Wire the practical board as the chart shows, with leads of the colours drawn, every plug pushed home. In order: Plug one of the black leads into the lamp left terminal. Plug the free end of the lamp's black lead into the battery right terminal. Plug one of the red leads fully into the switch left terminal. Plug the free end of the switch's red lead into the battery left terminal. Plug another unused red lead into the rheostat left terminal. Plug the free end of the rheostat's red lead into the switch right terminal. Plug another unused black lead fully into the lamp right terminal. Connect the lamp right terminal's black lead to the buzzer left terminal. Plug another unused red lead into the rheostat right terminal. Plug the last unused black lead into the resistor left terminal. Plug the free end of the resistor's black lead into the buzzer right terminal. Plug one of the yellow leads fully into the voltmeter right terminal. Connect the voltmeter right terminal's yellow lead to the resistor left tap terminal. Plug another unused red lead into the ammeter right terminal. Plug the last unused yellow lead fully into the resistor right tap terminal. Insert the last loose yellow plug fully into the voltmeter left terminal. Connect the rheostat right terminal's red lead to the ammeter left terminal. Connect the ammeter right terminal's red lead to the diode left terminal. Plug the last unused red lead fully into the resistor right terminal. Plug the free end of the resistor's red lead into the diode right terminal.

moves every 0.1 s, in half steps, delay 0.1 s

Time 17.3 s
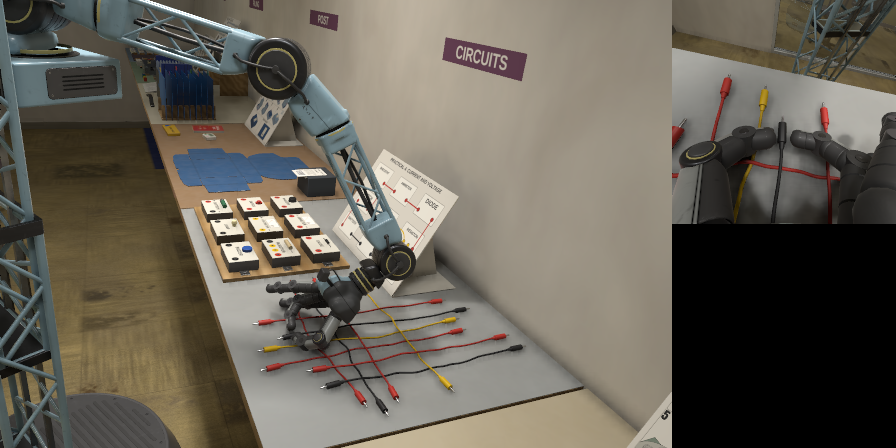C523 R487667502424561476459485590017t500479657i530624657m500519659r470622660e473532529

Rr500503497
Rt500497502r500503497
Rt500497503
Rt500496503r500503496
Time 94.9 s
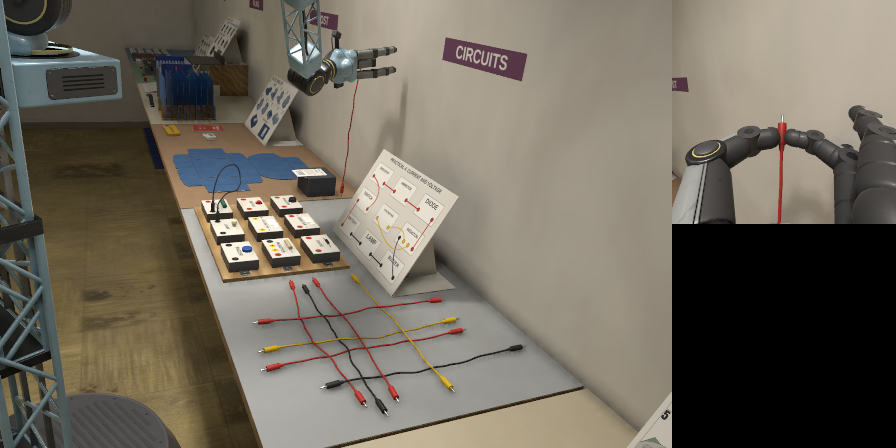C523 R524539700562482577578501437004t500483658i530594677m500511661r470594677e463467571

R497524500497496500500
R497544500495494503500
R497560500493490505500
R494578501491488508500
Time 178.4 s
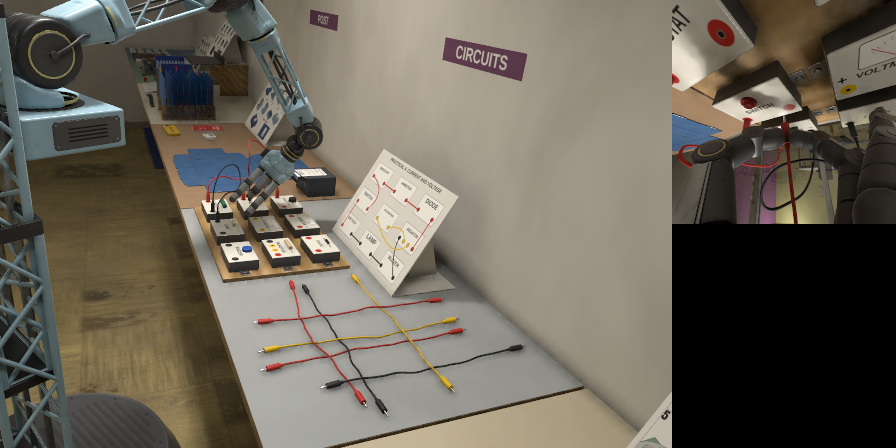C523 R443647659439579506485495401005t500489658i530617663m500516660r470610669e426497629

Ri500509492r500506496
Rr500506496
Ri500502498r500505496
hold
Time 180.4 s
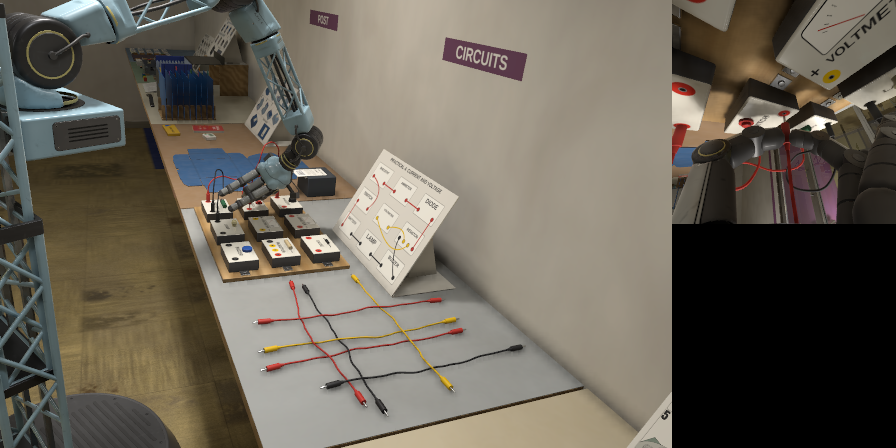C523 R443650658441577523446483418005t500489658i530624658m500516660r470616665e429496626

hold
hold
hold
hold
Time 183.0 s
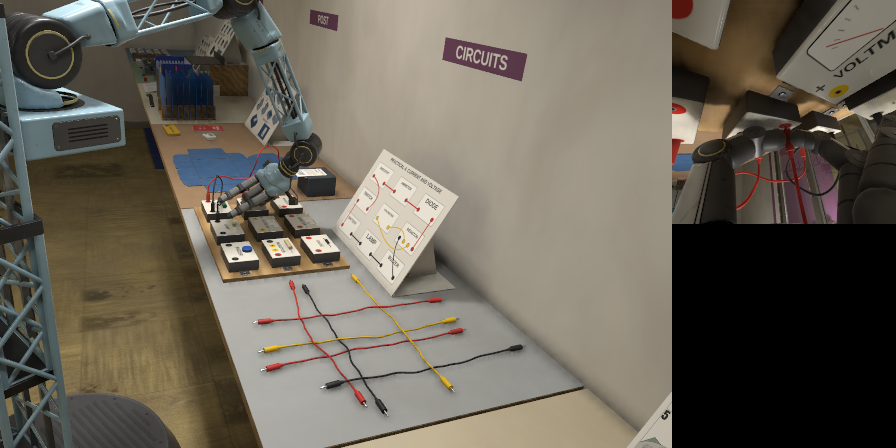C523 R443655657441577523446482418004t500490655i530624658m500518661r470616665e431501626

hold
hold
hold
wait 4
Rt500489503i500501499m500499499r500505496
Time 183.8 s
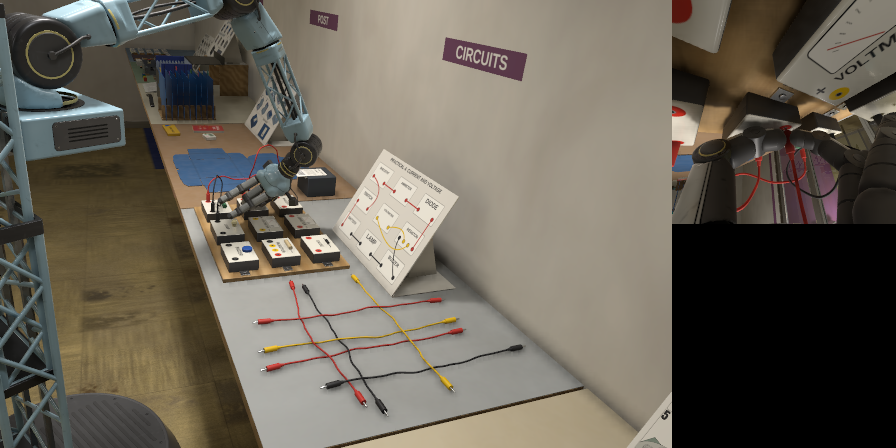C523 R443655657441577523446483418004t500490655i530624658m500517661r470616665e431501626

Rt500487503
Rt500486503r500505496
Rt500495501m500501500r500506494
Rt500499501i500502498r500507493
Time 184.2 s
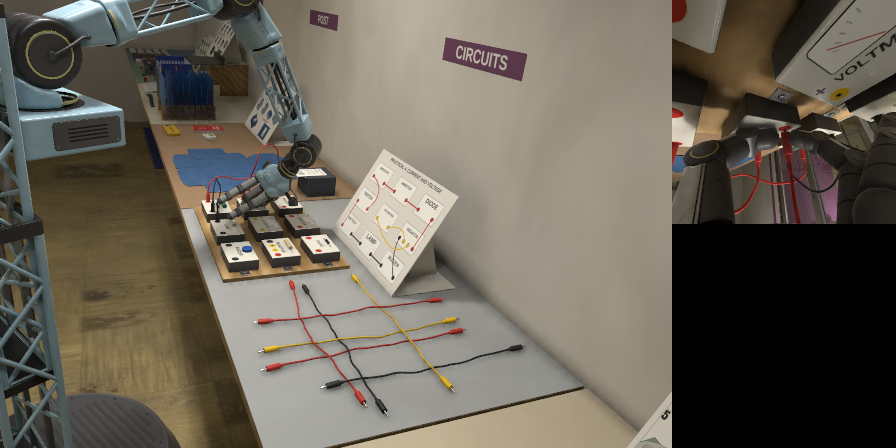C523 R443656657441577523446483418013t500480657i530623658m500516660r470620661e431501626

Rr500508492
Rt500501501r500507493
Rr500507492
Rr500507492
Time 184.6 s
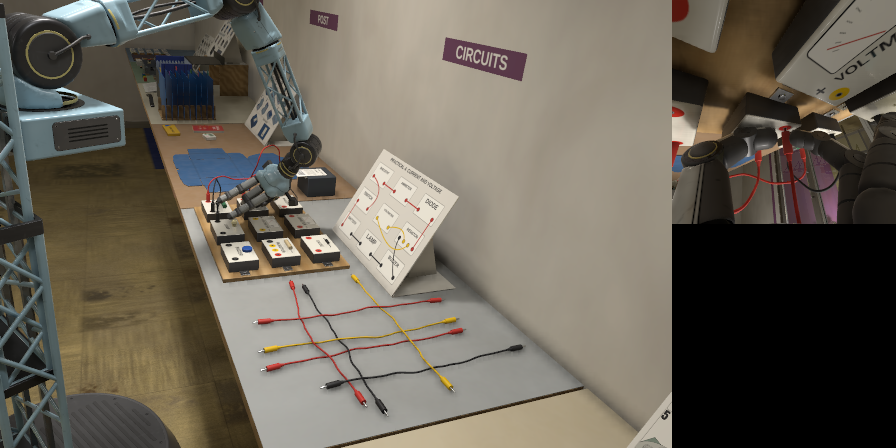C523 R443656657441577523446483418014t500480658i530623659m500517660r470622659e431501626

Rt500501500r500506494
R497490500r500503497
R493468499r500502498e485472503
R492456501
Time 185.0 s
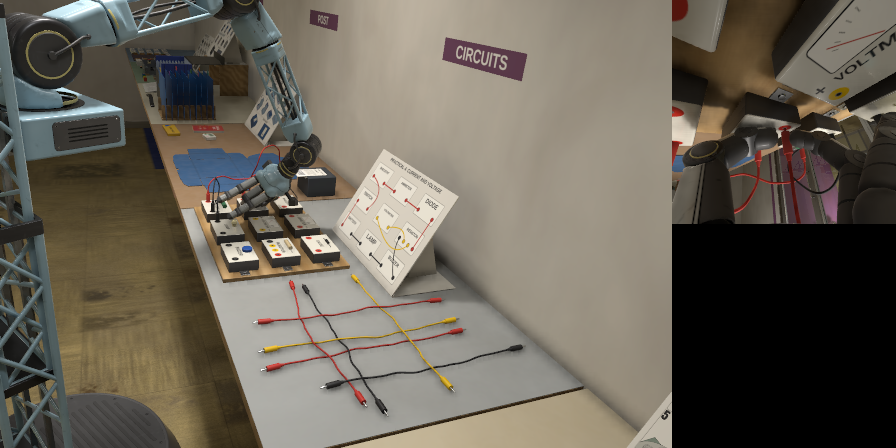C523 R442654657441577523446483418013t500481658i530623659m500517660r470623659e429499627

R490464502r500502498
R495480503
R497492500
hold
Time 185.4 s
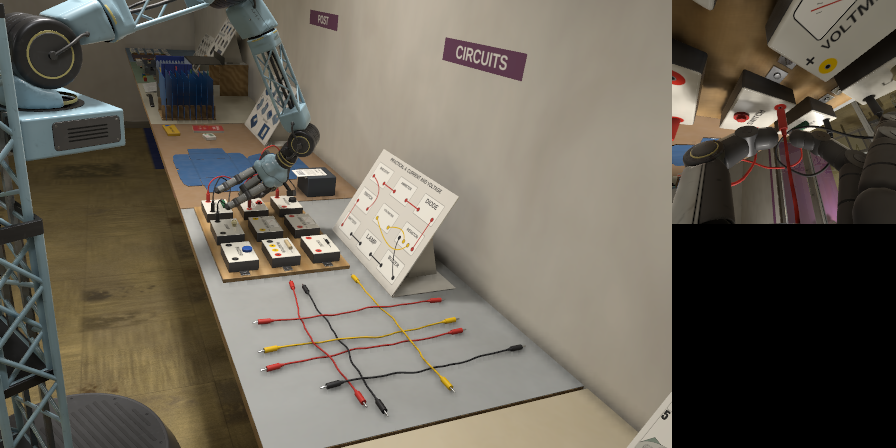C523 R441648658441577523446483418013t500481658i530623659m500517660r470621660e427494626

hold
hold
Ri500502498
Rt500504500m500497500
Rt500505500m500495500
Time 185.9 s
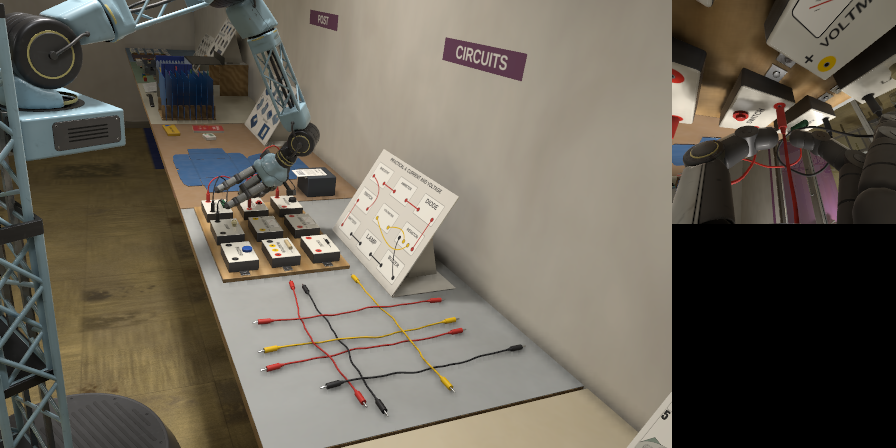C523 R441648658441577523446483418012t500482658i530622659m500516660r470621660e427494626

Rt500505500
Rt500504500m500495500
Rt500504500m500495500
Rt500499500m500495500
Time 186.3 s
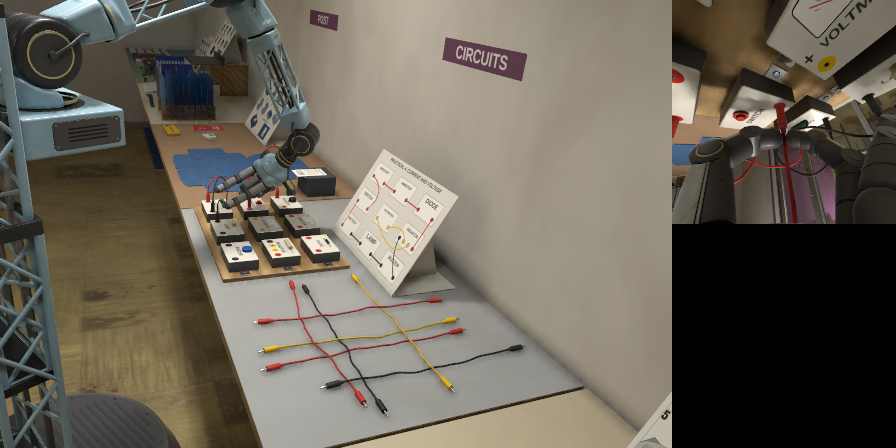C523 R441648658441577523446483418002t500486658i530622659m500511660r470621660e427494626

Rm500495500
Rm500494499
Rm500494499
Rm500494499
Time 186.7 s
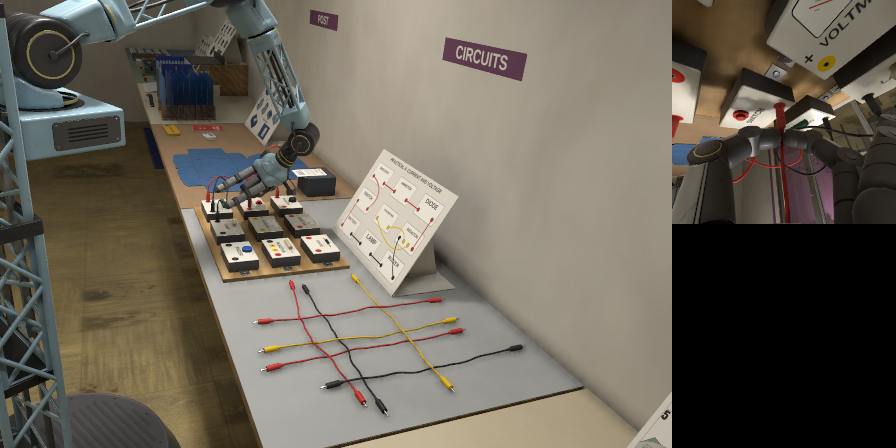C523 R441647658441577523446483418001t500484658i530622659m500508661r470621660e427494626

Rt500507496i500501499m500491494r500502499
Rt500505497i500499501m500495496r500500499
Rm500495496r500499500
Rt500506497i500499501m500493496r500496503
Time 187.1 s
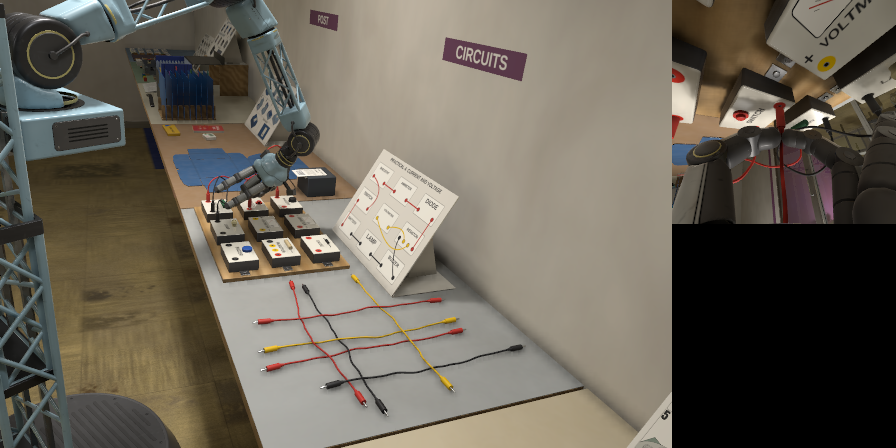C523 R441648658441577523446483418000t500484658i530621661m500508660r470621660e427494626

R502504501i500499501r500496503
R502510504t500506497i500498501m500492495r500496504
R502518504t500507497i500498502m500491495r500495504
R500522503m500490495
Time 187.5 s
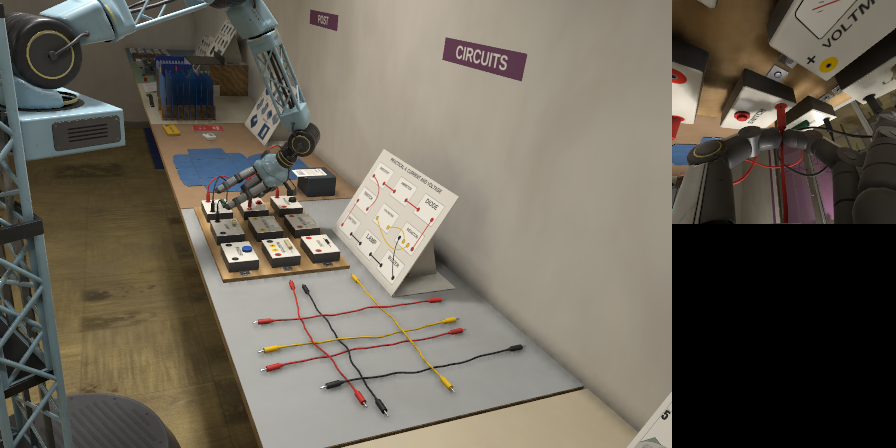C523 R441648658441577523446483418001t500485657i530618662m500509660r470616664e428495627

R497526500i500496503m500488495
R496528499t500506498i500497502m500486494r500497502
R496528499
Rt500507498i500496502m500484493r500497502
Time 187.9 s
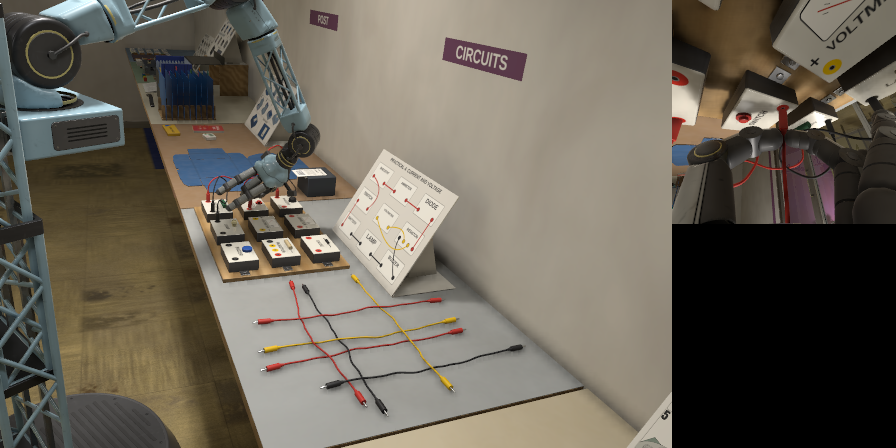C523 R441649659441577523446483418002t500486655i530615665m500511659r470612667e428495627

Ri500495503r500497502
Rt500507498i500494504m500483493r500497502
Rt500508498i500496503m500482492
R497518500t500506499i500499501m500485494r500500499
R497508500t500501500i500507495m500493497r500507495
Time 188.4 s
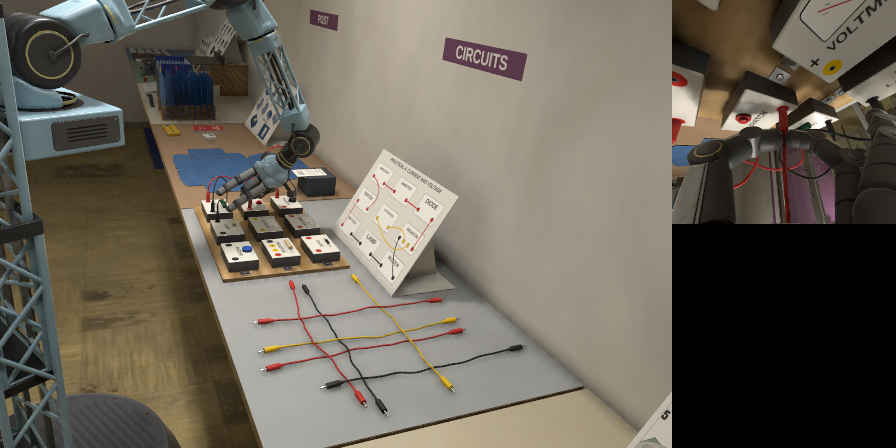C523 R441649658441578523446483418001t500487655i530609669m500511659r470609669e428495627

R497504500t500496502i500514490m500503500r500514490
R497504500t500494502i500514489m500506500r500512491
Rt500494503m500507501r500509493
Rt500493503
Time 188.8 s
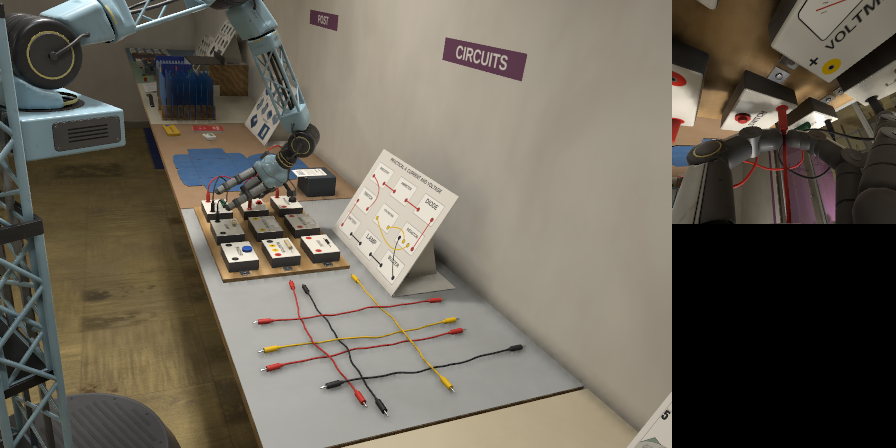C523 R441649658441577523446483418007t500484656i530623659m500514659r470621660e428495627

Rt500497501i500504496
Rt500499500m500500501
R501502498t500501500m500499500
R507504498
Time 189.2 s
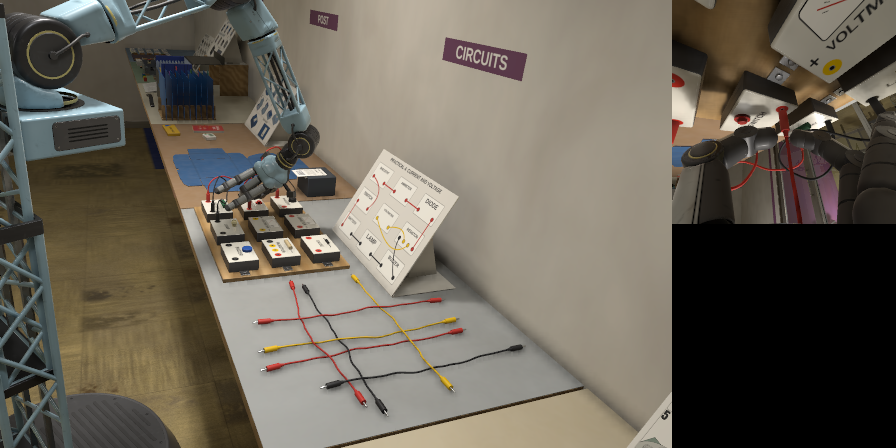C523 R441649658441577523446483418014t500480658i530621660m500517661r470625657e428496627

R507498498
R500488500
R494486501
hold
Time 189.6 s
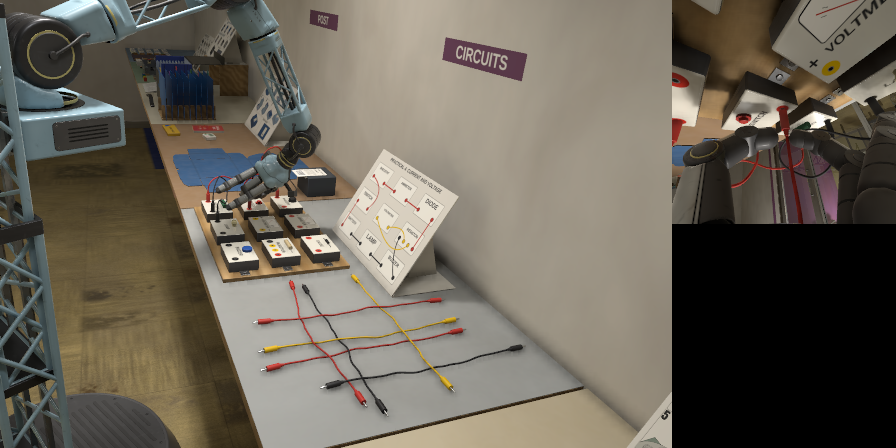C523 R441648658441577523446483418013t500481658i530621660m500517660r470625657e428494626

R500498500
hold
Ri500503497
Rt500504500m500496500
Rt500505500m500495500
